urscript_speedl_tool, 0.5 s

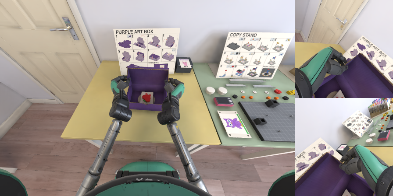R 109 356 384, -32 27 91, 94 -7 35, 0, tips 16 37 124, 21 53 126, 4 51 125, -13 49 121, -28 49 109. L -105 357 400, 42 27 87, 89 6 -45, 0, tips 16 -40 124, 21 -56 125, 5 -54 125, -12 -53 121, -27 -52 109. Base. Head 0 45. Camera 1283, 0 79 61, 100 0 0

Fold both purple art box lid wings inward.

speedl(in_tool([-0.074, -0.029, -0.030, -0.01, 0.00, 0.00]), a=5) # right
rq_move(255) # right
set_thumb([0.000, 0.000, 0.000]) # right
set_index([0.000, 0.000, 0.000]) # right
set_middle([0.000, 0.000, 0.000]) # right
set_ring([0.000, 0.000, 0.000]) # right
set_little([0.000, 0.000, 0.000]) # right
speedl(in_tool([-0.074, 0.029, -0.030, 0.01, 0.00, 0.00]), a=5) # left
rq_move(255) # left
set_thumb([0.000, 0.000, 0.000]) # left
set_index([0.000, 0.000, 0.000]) # left
set_middle([0.000, 0.000, 0.000]) # left
set_ring([0.000, 0.000, 0.000]) # left
set_little([0.000, 0.000, 0.000]) # left
set_base([0.000, 0.000, 0.000])
set_head([0.00, 0.00])
